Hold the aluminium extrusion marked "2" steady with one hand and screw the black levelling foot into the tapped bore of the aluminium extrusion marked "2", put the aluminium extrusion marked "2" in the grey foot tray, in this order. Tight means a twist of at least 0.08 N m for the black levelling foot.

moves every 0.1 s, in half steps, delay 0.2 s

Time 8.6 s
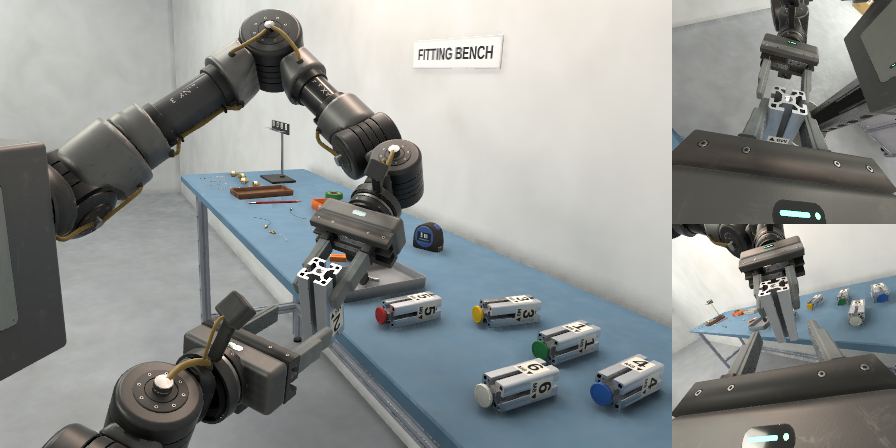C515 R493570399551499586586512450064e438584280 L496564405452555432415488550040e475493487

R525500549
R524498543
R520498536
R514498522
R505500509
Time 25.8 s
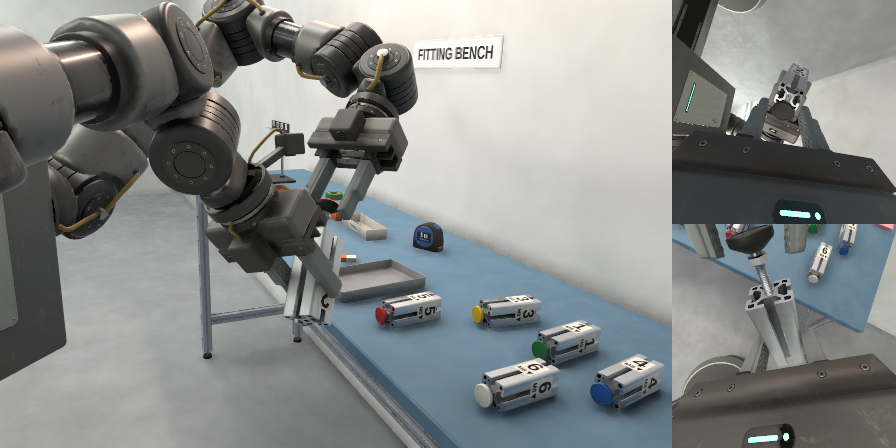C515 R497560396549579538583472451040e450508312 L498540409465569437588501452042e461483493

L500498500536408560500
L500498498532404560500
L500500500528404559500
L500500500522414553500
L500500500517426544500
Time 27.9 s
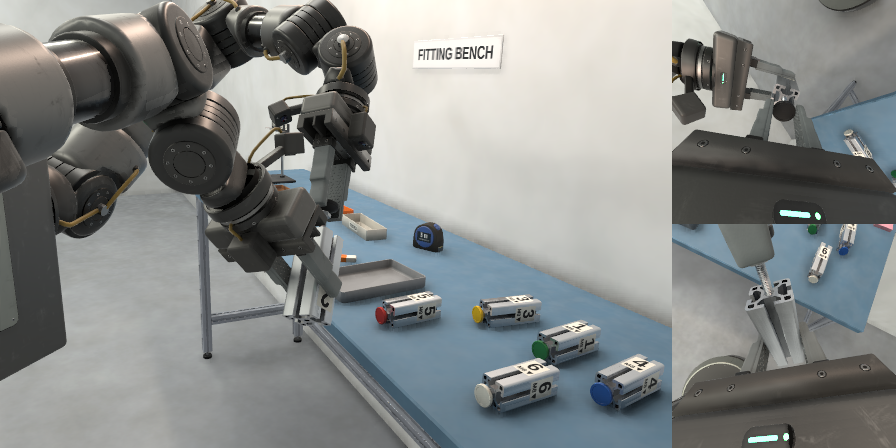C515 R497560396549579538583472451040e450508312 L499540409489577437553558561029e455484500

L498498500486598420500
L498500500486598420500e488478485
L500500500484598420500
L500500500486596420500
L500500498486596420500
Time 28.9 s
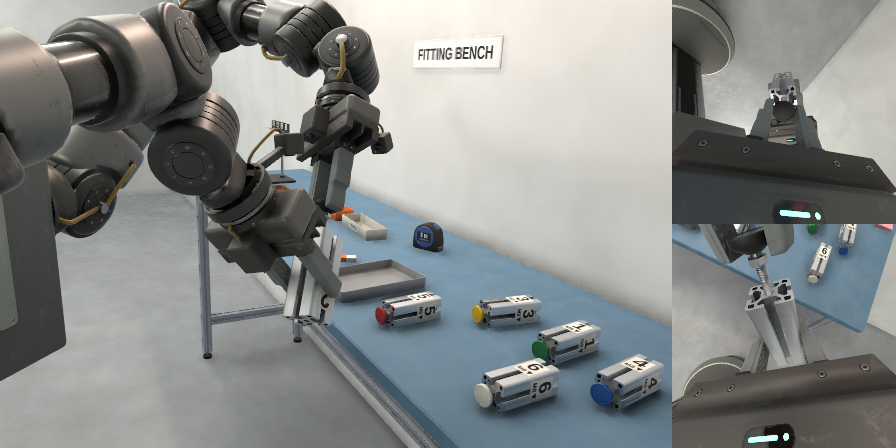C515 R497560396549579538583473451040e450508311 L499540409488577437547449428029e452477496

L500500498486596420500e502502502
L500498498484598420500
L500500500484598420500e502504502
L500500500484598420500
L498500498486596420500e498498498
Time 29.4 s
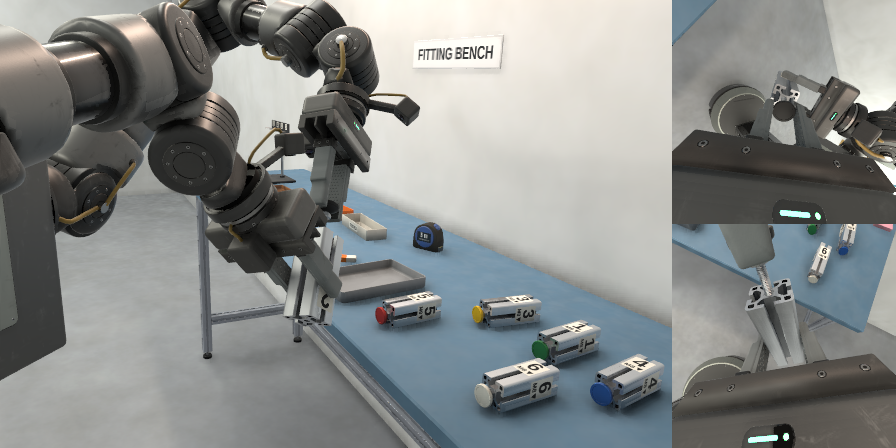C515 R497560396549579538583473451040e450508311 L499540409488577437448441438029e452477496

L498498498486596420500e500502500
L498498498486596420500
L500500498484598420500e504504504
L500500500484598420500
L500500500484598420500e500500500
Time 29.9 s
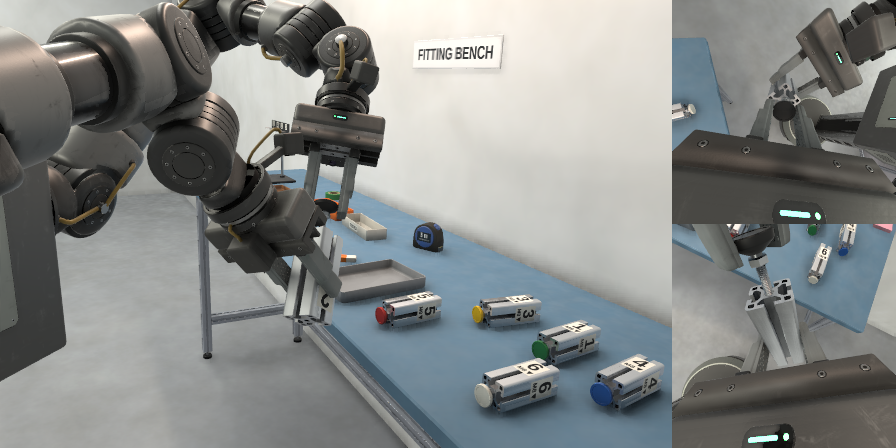C515 R497559396549578538583472451040e450508311 L499540409488577437401493510029e451477495

L500500498484598420500e500502502
L500498498484596420500
L500498498484596420500
L500500498486590424500
L498500498489562449500
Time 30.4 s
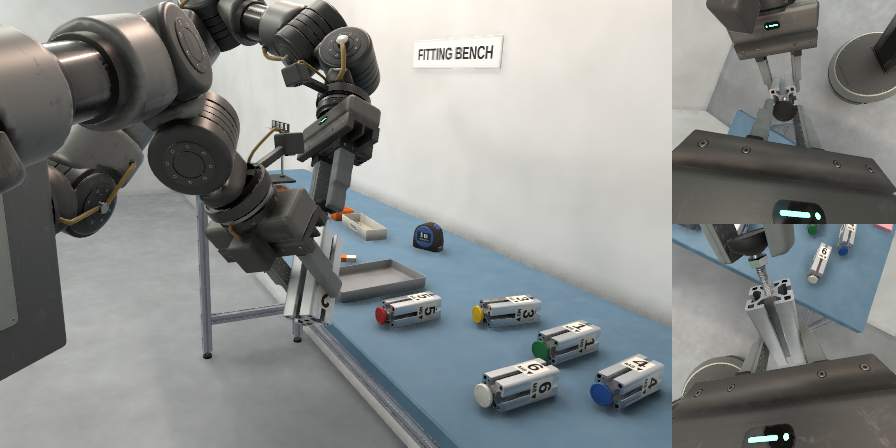C515 R497560396549579538583472451040e450508311 L499540409488577437453551572029e452477495

hold
L498500500499506494500
hold
hold
L500498498
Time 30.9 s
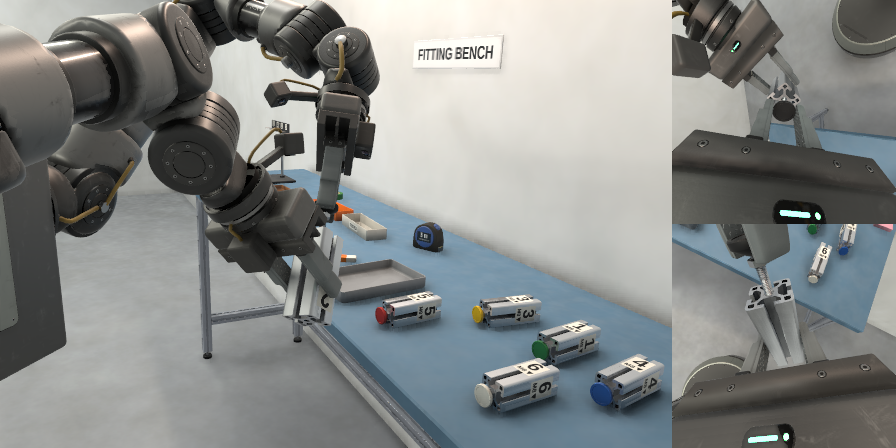C515 R497560396549579538583472451040e450508311 L499540409488577437497563578029e450475493

R500498500500500500500 L500498498500500502514
L500498498500500500509
hold
R498500500
L498500500
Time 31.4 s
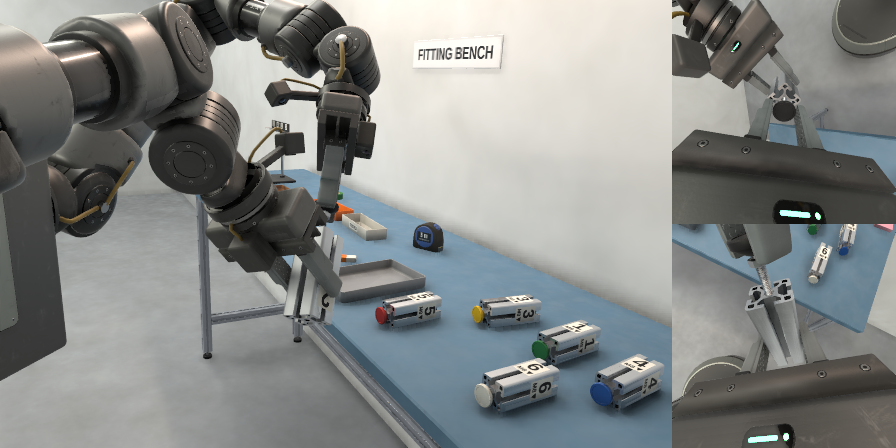C515 R497560397549579538583473451040e450508311 L499540409488577438497563578039e450475493

hold
L500500500502480516500
L500500500507446545500
L500500500513416568500
L500500500514404578500
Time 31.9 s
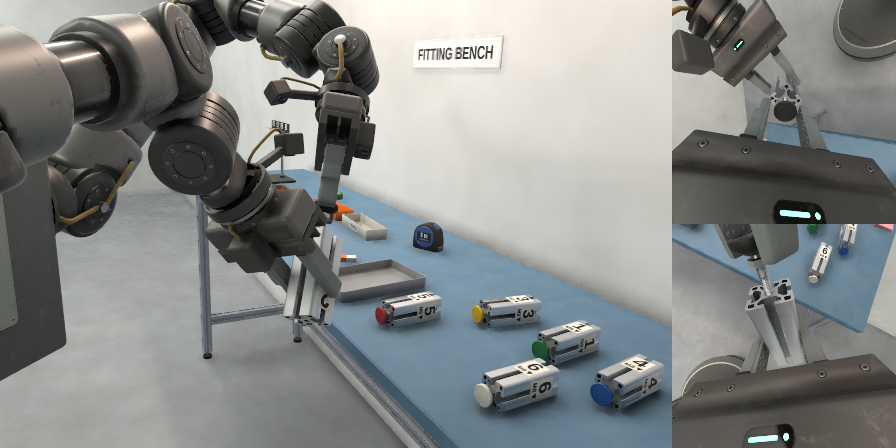C515 R497560396549579538583472451040e450508312 L499540409488577437487562578038e450475493

L498500500514402580500
L498500500514402580500
L498500500516404578500
L500500500516404580500
L500498498514404578500
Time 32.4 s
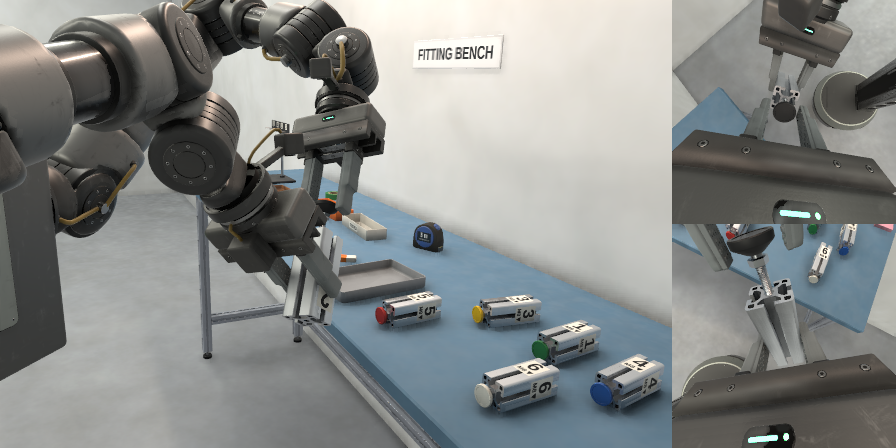C515 R497560396549579538583472451040e450508312 L499540409488577437409518539038e452479497

L500498500514402580500e512524515
L498500500514402578500
L498500500516402580500
L498500500516402580500
L500498500516402580500
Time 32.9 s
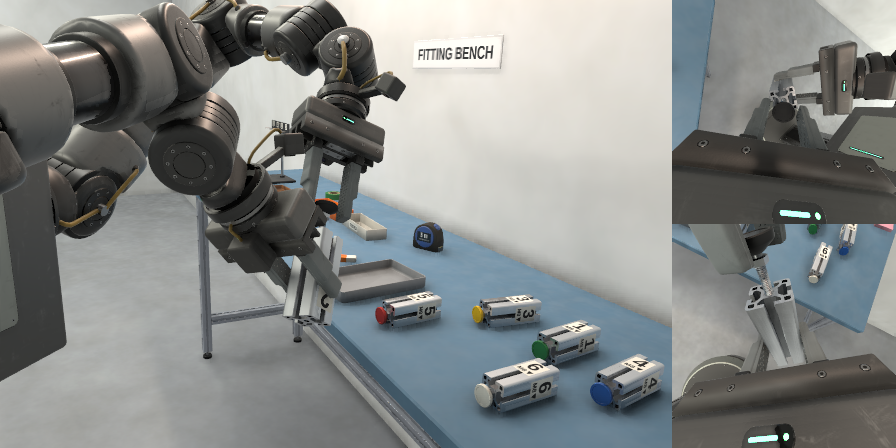C515 R497560397549579538583472451040e450508312 L499540409488577437419456461038e455483500

L500500500514404578500
L500500500514404578500
L500500500514402578500
L498498498516402580500
L498500498514404580500
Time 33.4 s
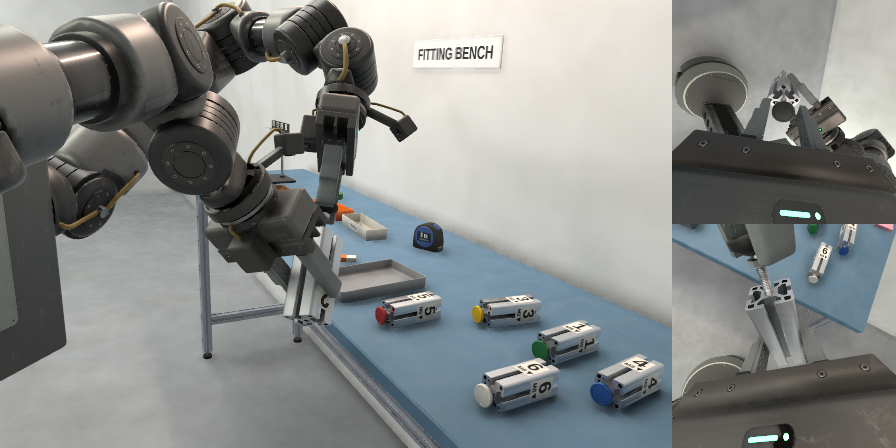C515 R497560397549579538583472451040e450508312 L499540409488577437509438422038e457487501

L500500500514404580500
L500500500514402578500
L500500500516402580500
L498500500516402580500e514516503
L498498500514404580500
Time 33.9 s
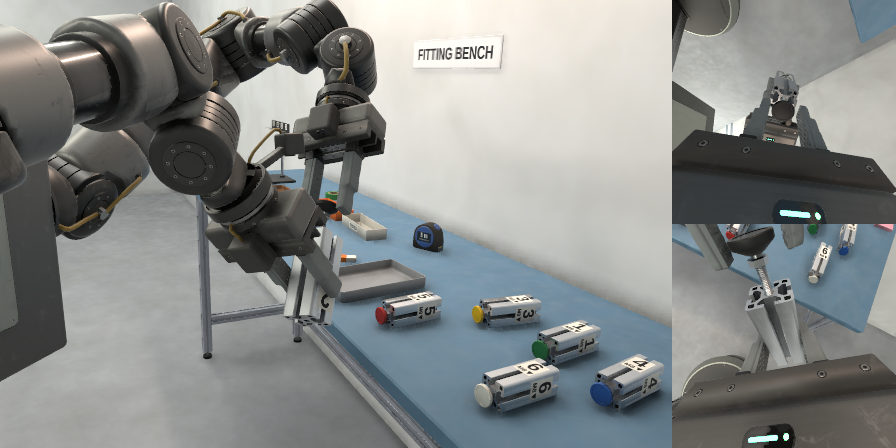C515 R497560397549579538583472451040e450508312 L499540409489577437590481461038e459490503

L500498500514404580500
L500500500514404580500
L500500500516402580500
L498500498516402578500
L498498498511422564500
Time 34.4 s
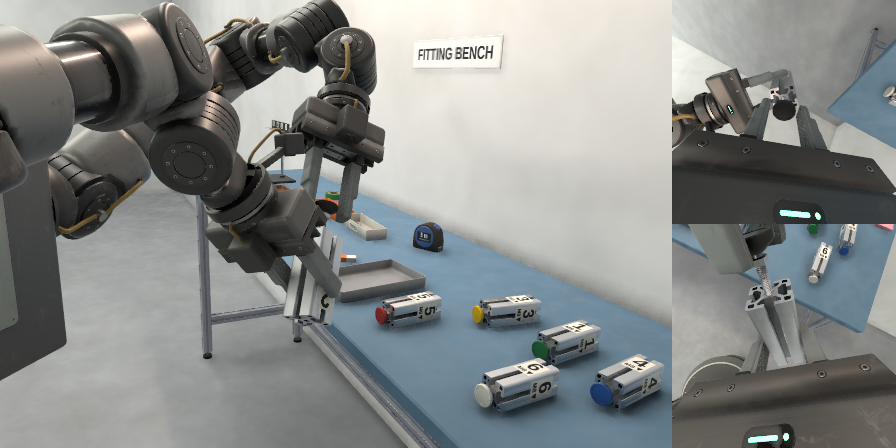C515 R497560397549579538583472451040e450508311 L499540409488577437581544539038e462493504

L498500500506458535500
L500500500
hold
L500498498500500500500
hold
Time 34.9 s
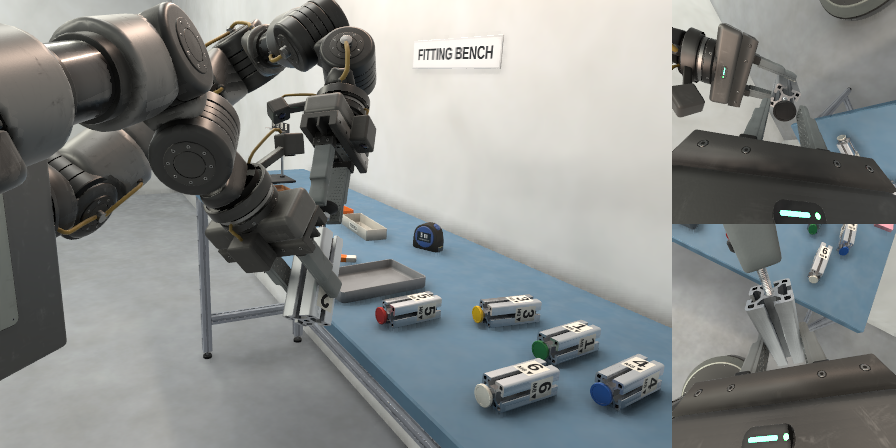C515 R497560397549579538583472451040e450508312 L499540409488577437537562569038e463495504

hold
L498500500500500500488
hold
hold
hold
L500498500499506494500
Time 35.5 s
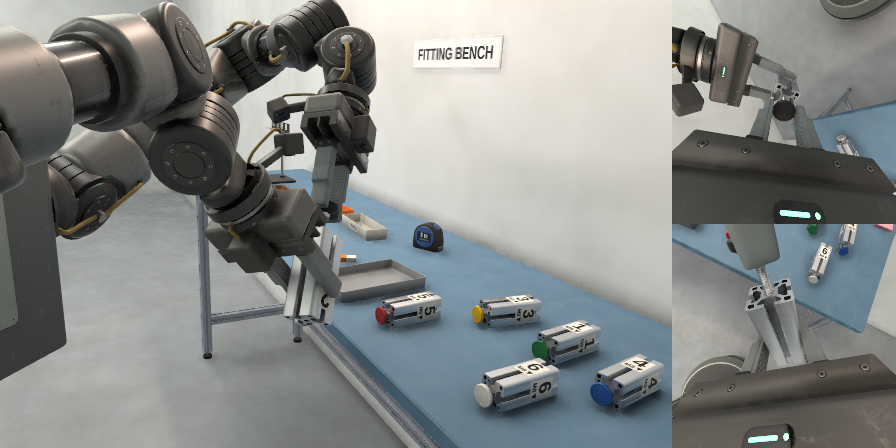C515 R497560396549579538583472451040e450508311 L499540409488577438537562569029e463495504

L500500500493536471500
L500500500488570444500
L498500500486590426500e494494499
L498498500486594422500
L498498500486596420500
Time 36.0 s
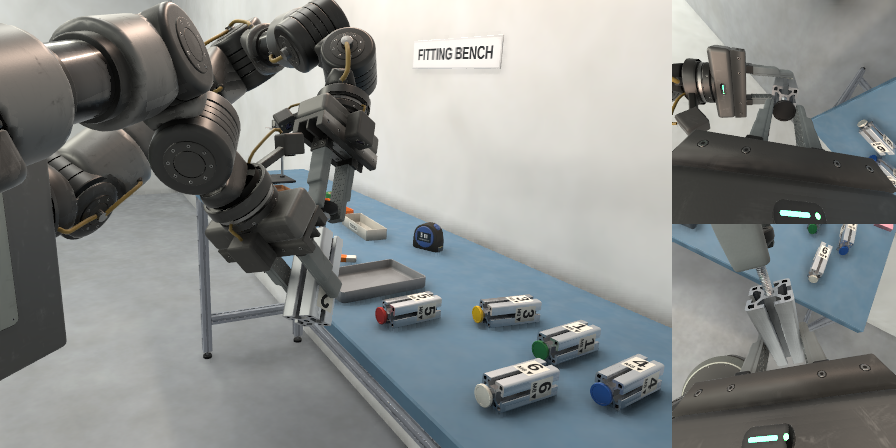C515 R497560396549579537583472451040e450508312 L499540409488577437569552551029e462494504

L500500500486596422500
L500500500486598420500
L500500500486596420500
L500498500484596420500e492490497
L500500500484596420500
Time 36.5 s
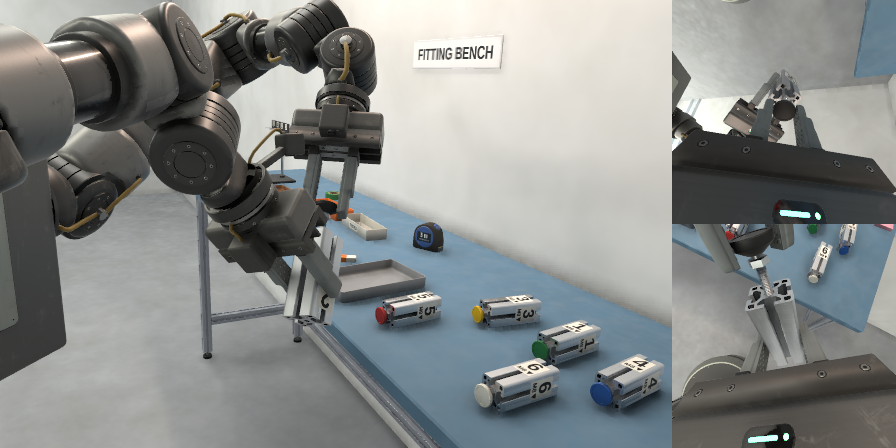C515 R497560397549579537583472451040e450508312 L499540409488577437597495475029e460491503

L500500500486596420500
L500500500486596420500
L500498498486596420500
L500498498484596420500
L500498498484596420500e494492497
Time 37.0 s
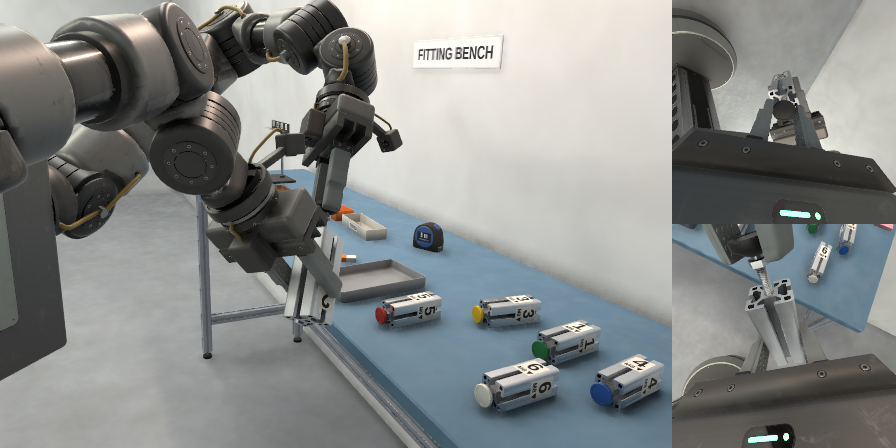C515 R497560396549579537583472451040e450508312 L498540409488577438530443424029e458488502

L500500500484596422500
L500500500484596422500
L500500498484596422500
L500498498484596420500
L500498498484596420500
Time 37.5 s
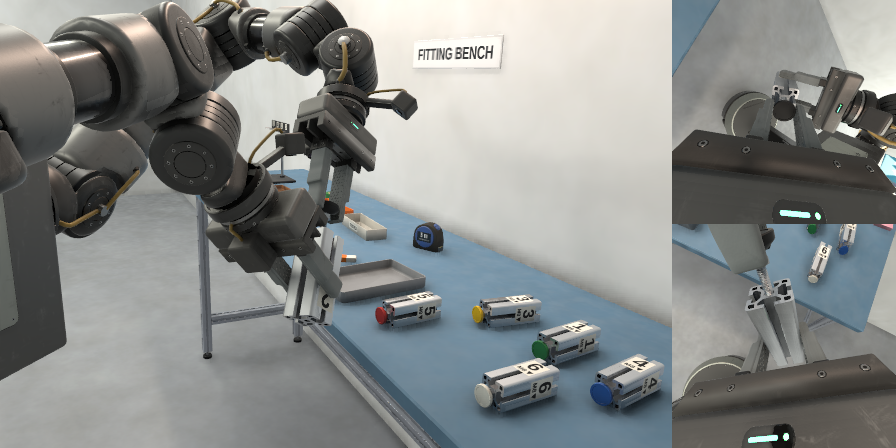C515 R497560396549579537583473451040e450508311 L499541409488577437434447447029e456485500

L500498498484596420500
L500500500486596422500
L500500500486596420500
L500498498486596420500
L498498498484596420500
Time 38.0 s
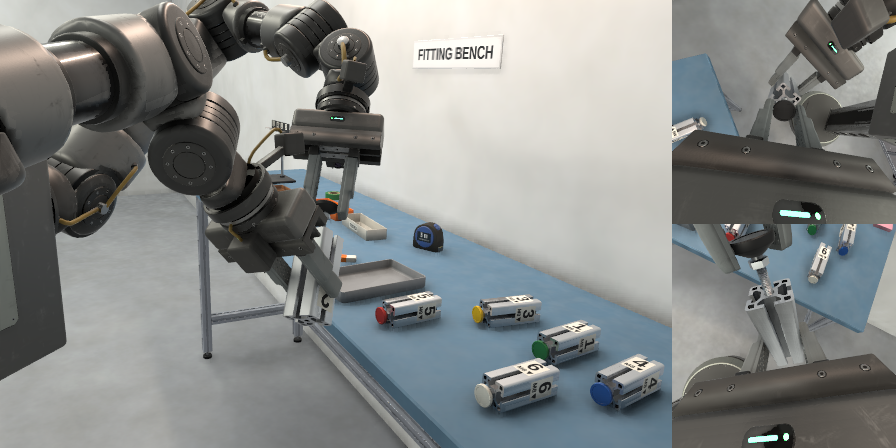C515 R497560396549579538583473451040e450508311 L499541409488577437403503523029e454481498

L498498498484596420500
L500500498484596420500
L500498498486592426500
L500498498491562449500
hold
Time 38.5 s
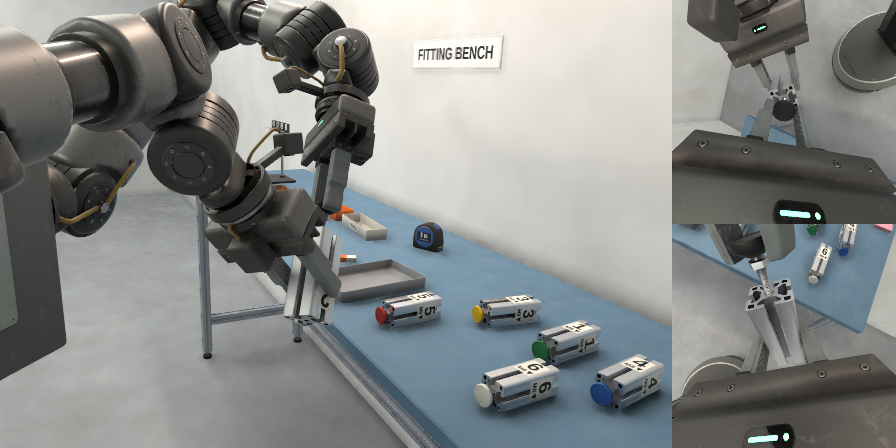C515 R497560396549579538583472451040e450508311 L499541409488577437467557576029e451477495

hold
hold
hold
L500500500498500500515
L498500500498500500509
L498500500
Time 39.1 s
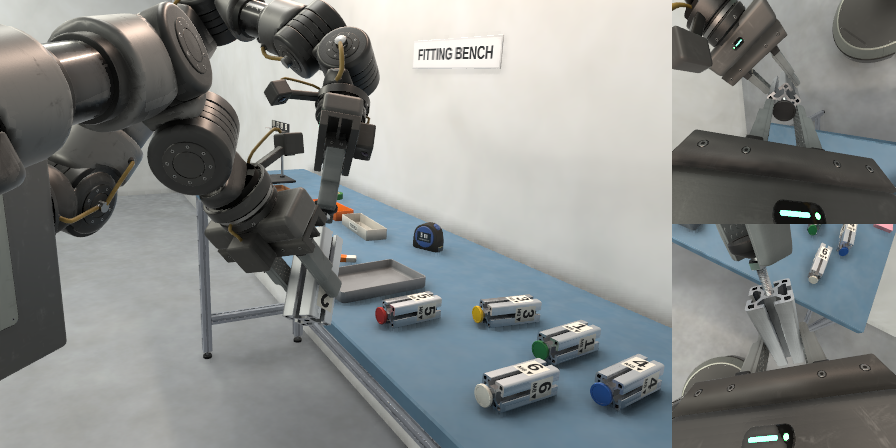C515 R497560396549579538583472451040e450508311 L499540409488577438492562578029e451475493

hold
hold
hold
L500500500504480517500
L500500500509446543500
L500500500513418568500
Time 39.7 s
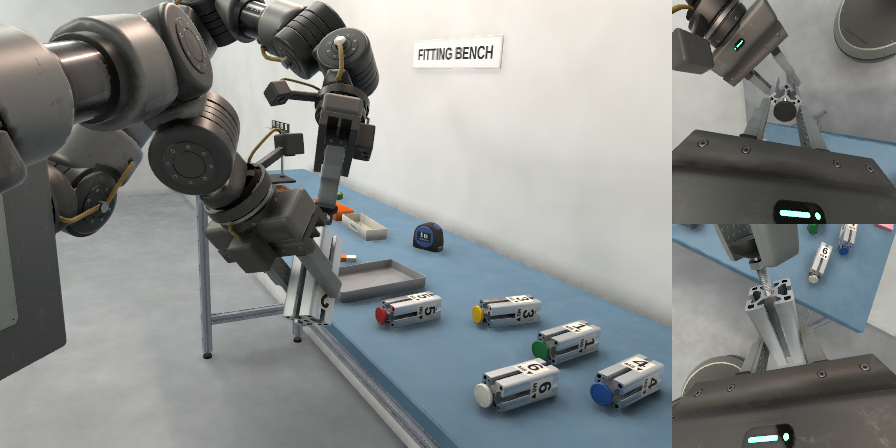C515 R497560396549579538583472451040e450508312 L499540409488577437492562578038e451475494

L498500500514406578500
L500500500514404578500
L500498500514402578500
L498498500514402580500
L498500500514402580500
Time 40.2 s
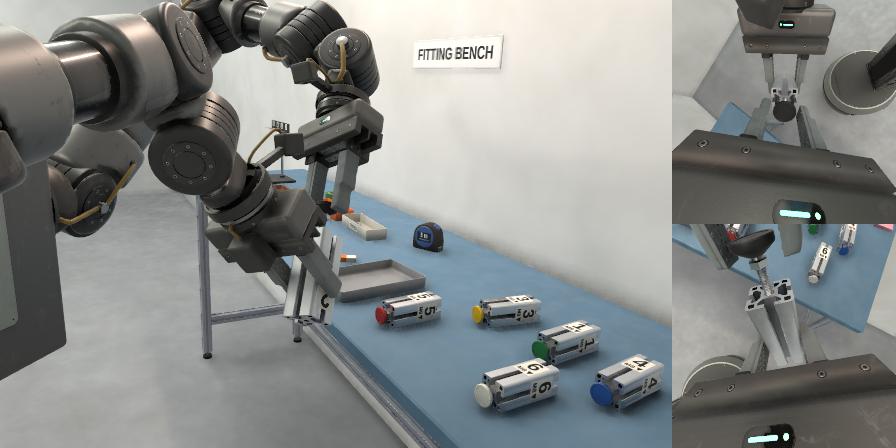C515 R497560396549579538583472451040e450508312 L499541409488577437424533556038e452478496

L498500500516402580500
L500500500516404578500
L500498498514404578500e513522511
L500500500514404578500
L498500500514402580500
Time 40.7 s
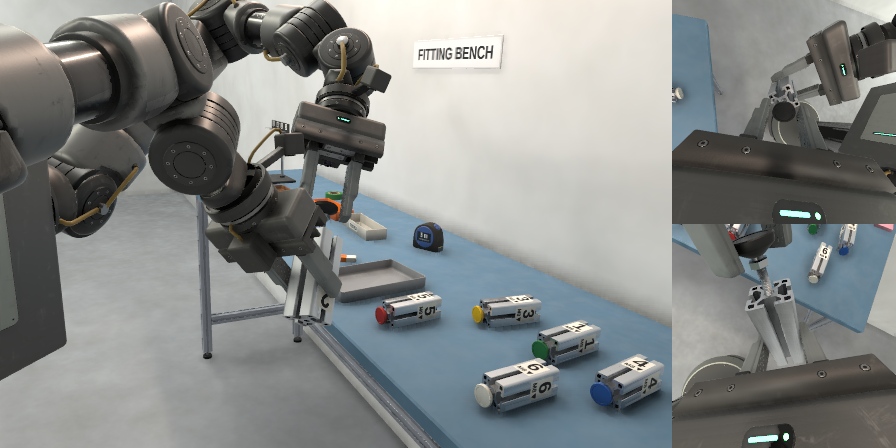C515 R497560396549579538583472451040e450508311 L499540409488577437407469480038e455482499

R500498500 L498500500516402580500
L498500500516402580500
L500500500516402580500
L500500500514402578500
L500500500514404578500
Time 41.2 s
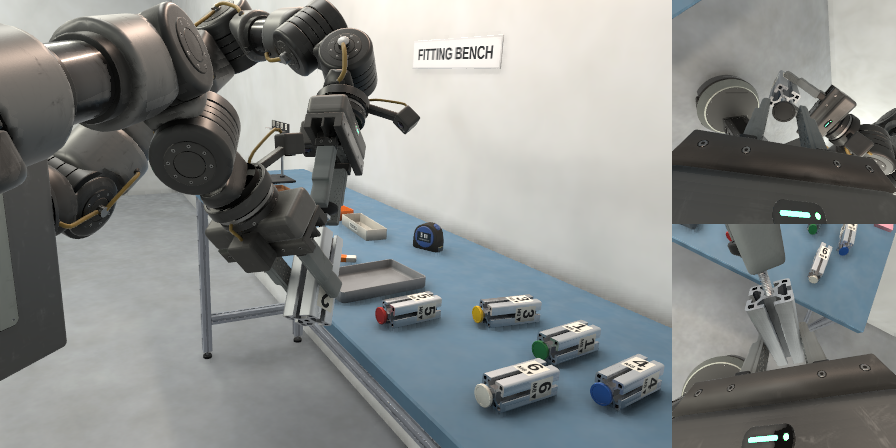C515 R497560396549579538583472451040e450508312 L498541409488577437484436425038e457486501

L498500500514402580500
L498498500514404580500
L498498498516402580500
L498500498516402580500
L500500500516402580500
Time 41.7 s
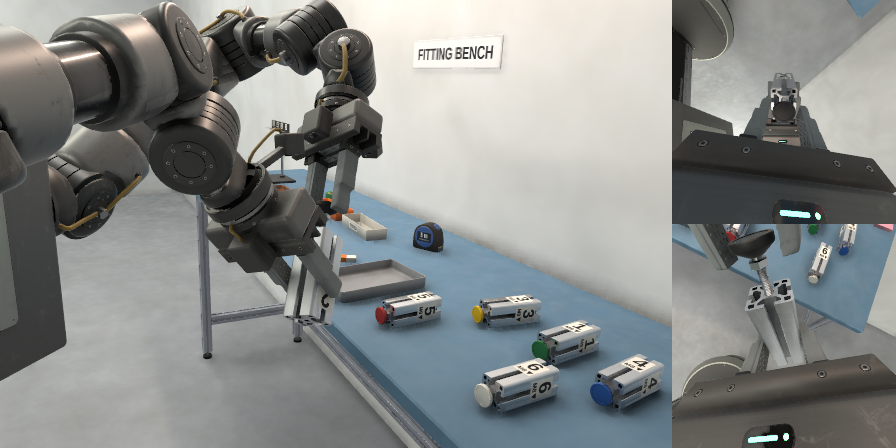C515 R497560396549579538583472451040e450508312 L499541409489577437576466445038e459490503

L500500500514402580500e513520505
L500500500514404580500
L498500500514404580500
L498500500514402580500
L498498500514402578500
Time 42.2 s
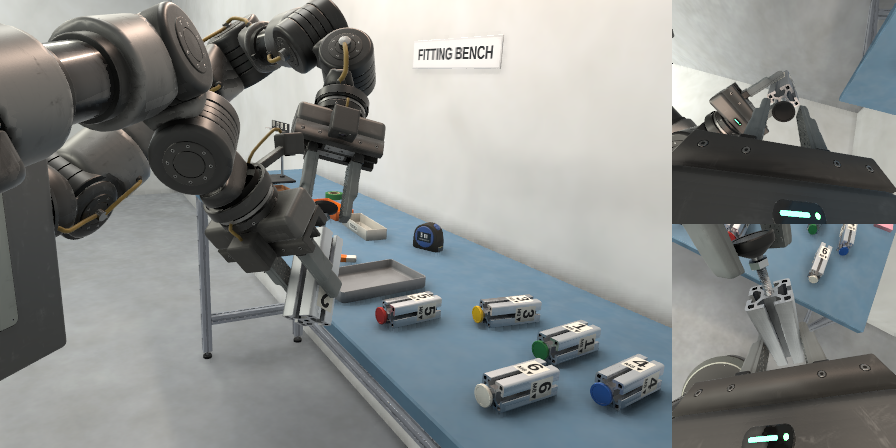C515 R497560396549579538583472451040e450508312 L499541409488577437593530520038e462493503

L498500500511422564500
L500500500506458537500
L500500500503486512500
hold
hold
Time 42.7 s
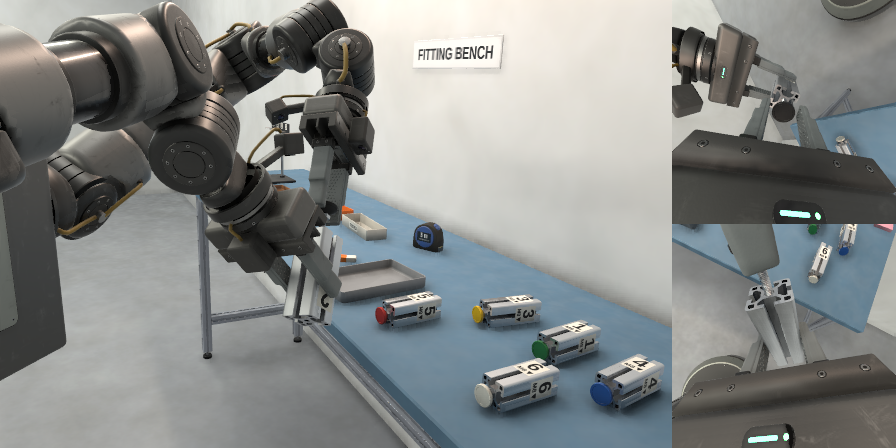C515 R497560396549579538583472451040e450508312 L498541409488577437534563570038e463495504

hold
hold
L500500498500500500488
hold
hold
hold
